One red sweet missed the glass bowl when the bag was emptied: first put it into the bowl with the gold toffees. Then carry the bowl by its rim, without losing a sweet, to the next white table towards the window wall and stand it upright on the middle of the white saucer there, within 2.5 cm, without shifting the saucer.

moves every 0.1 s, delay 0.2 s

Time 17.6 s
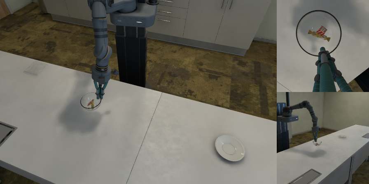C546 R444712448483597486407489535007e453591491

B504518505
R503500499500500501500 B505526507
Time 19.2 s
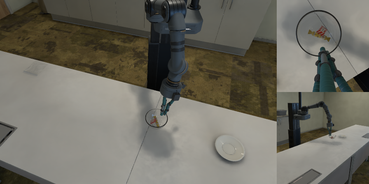C546 R534712418485597483403489523007e542591461

B523558516
B522554515
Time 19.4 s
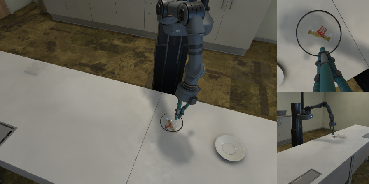C546 R558712411485597483403489519007e560591455

B520550514
R499499501499500500500 B519544513
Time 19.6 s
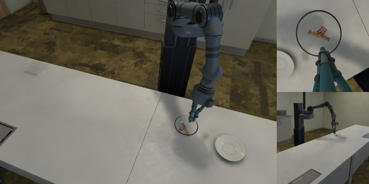C546 R571712407485597483402488518007e576591450

B518539511
B515533509
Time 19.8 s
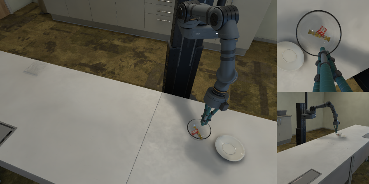C546 R590712401486597482402488515007e590591446

B512527508
R500499500 B509520506
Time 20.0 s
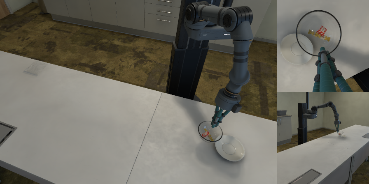C546 R602712398486597481402488513007e601591443

B506512504
B503506502
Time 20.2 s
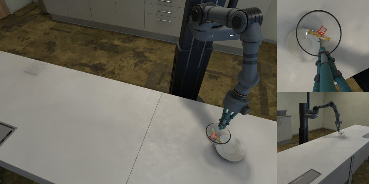C546 R610712396486597481401489512007e608591440

hold
hold
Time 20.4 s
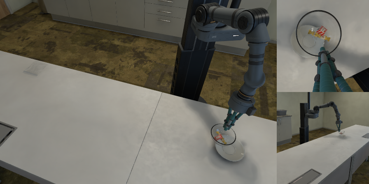C546 R614712395486597481401488511007e612591439

hold
hold
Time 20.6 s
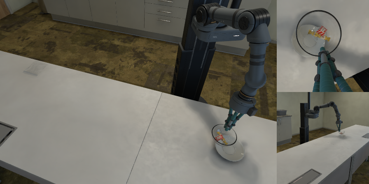C546 R615712394487597481401489511007e613591439

R512503496
R524507493
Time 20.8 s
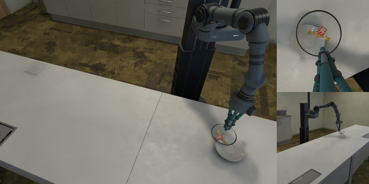C546 R614712395487597481401489511007e613591439

R529512491
R526516492
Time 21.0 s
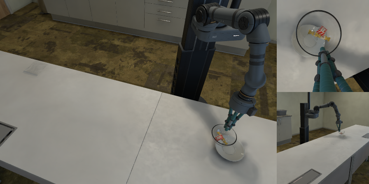C546 R616712394487597481401489511007e614592439

R519519494
R512520496
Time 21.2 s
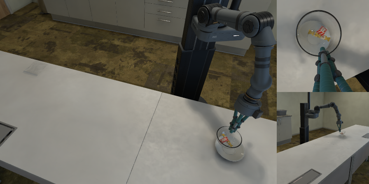C546 R623715392487597482401489511007e619595437

R507519497
R503516498
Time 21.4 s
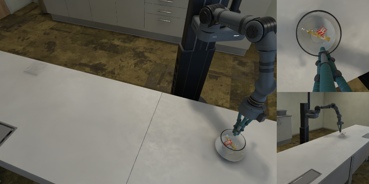C546 R627719391487597482401488511007e623599436

R501511500
R501507500
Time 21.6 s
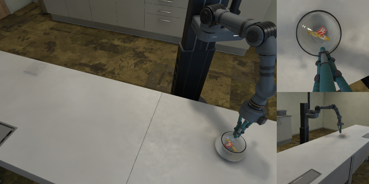C546 R629724390487597482401489511007e624604435

R500504500
hold
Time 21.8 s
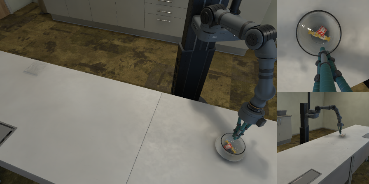C546 R629727390487597482401489511007e625606434

hold
hold
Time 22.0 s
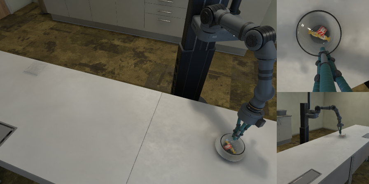C546 R629728390487597481401489511007e625607434

R500500500500500500523
hold
hold
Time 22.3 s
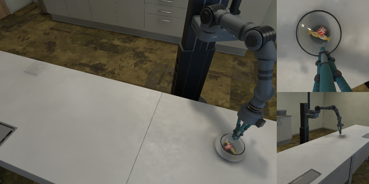C546 R629728390487597481401489511007e625607434

hold
hold
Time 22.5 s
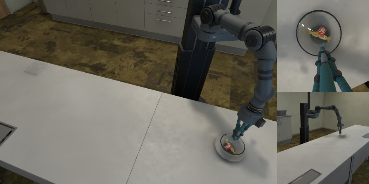C546 R629728390487597481401489511013e625607434

hold
hold
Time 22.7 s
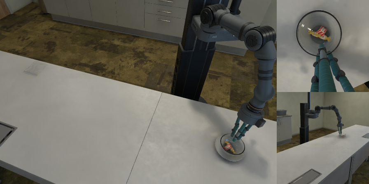C546 R629728390487597481401489511029e625607434

hold
R502486503500500500520
R504471506
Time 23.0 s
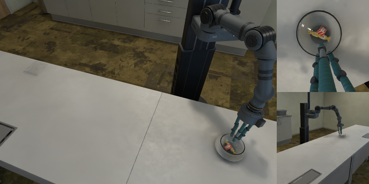C546 R629728390487597481401489511030e625607434

R505460508
R506456509
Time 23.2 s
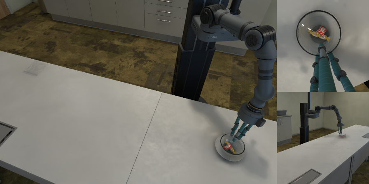C546 R630726390487597481401489511031e625605435

R506460508
R504469507
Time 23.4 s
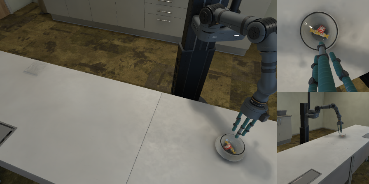C546 R631717392487597481401489511045e625597437

R502483504
hold
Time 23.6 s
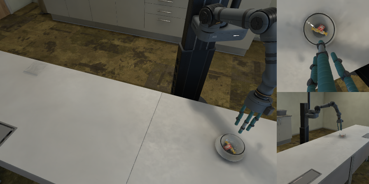C546 R632708394487597480401489511050e625589440

hold
hold
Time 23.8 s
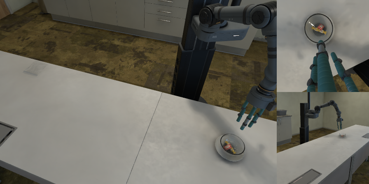C546 R633704395487597481401489511050e625586442

hold
R500499500
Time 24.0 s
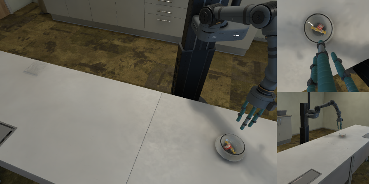C546 R633704395487597481401489511050e625586442

hold
hold
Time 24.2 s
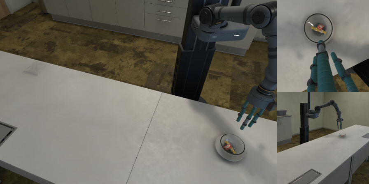C546 R633704395487597481401489511050e625586442

hold
hold
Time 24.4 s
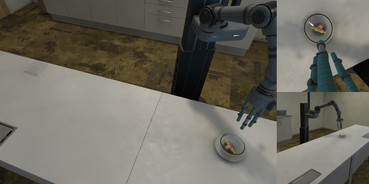C546 R633703395487597481401489511050e625586442

hold
hold
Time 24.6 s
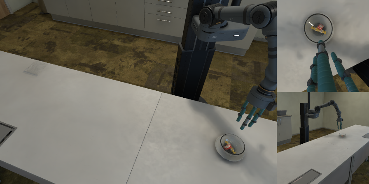C546 R633703395487597481401489511050e625586442

hold
hold
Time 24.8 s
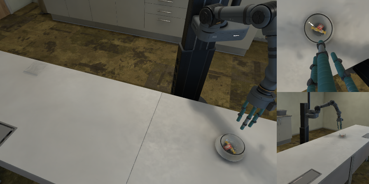C546 R633703395487597481401489511050e625586442

hold
hold
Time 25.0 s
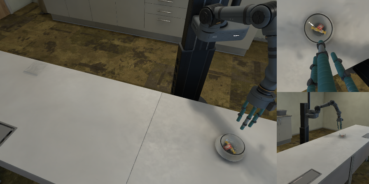C546 R633703395487597481401489511050e625586442

done
